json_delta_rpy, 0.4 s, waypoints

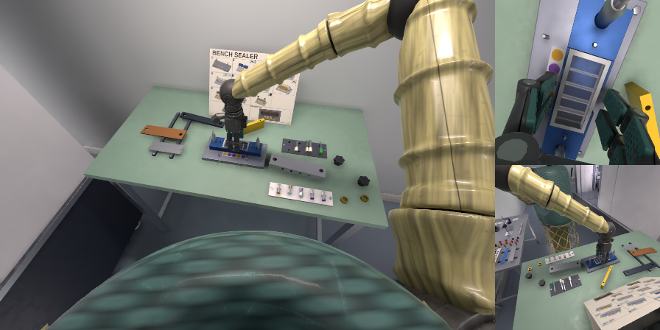R 711 14 65, -1 0 -100, 97 -24 -1, 63. Base. Head -3 54. Camera 124 -4 694, 59 -3 -81, -5 -100 0

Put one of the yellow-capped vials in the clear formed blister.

{"arm": {"position": {"x": -23.3, "y": -16.6, "z": 61.9}}}
